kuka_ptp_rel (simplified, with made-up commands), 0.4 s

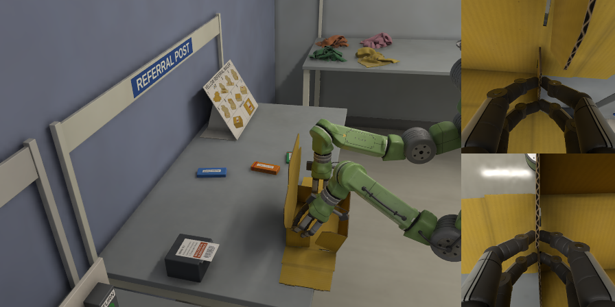R joints -9 -11 65 50 131 132 50, 505 -128 849, 0 0 -100, -2 100 0, 0, tips 18 -8 146, 18 6 146, -18 7 146, -18 -7 146. L joints -17 -12 31 98 135 104 79, 543 110 874, 55 6 -84, -12 99 -1, 0, tips 18 8 147, 18 -5 146, -18 -3 140, -18 6 145. Torso joints 703. Base. Camera 394 1183 1763, 28 -83 -49, -96 -29 -6

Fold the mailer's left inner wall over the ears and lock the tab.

R: PTP_REL {A1 -0.81, A2 0.32, A3 -0.81, A4 0.18, A5 0.35, A6 -0.54, A7 1.17}
R: SET_thumb({thumb_x 0.0, thumb_y 1.2, thumb_z -1.1})
R: SET_index({index_x 0.0, index_y -2.4, index_z -2.1})
R: SET_middle({middle_x 0.0, middle_y -2.5, middle_z -2.3})
R: SET_ring({ring_x 0.0, ring_y 2.1, ring_z -1.9})
L: PTP_REL {A1 0.10, A2 -0.14, A3 0.24, A4 0.21, A5 -0.12, A6 0.37, A7 -0.32}
L: SET_thumb({thumb_x 0.2, thumb_y 8.8, thumb_z 4.4})
L: SET_index({index_x 0.0, index_y -10.1, index_z 6.3})
L: SET_middle({middle_x 0.0, middle_y -6.9, middle_z 1.9})
L: SET_ring({ring_x 0.0, ring_y 10.8, ring_z 6.7})
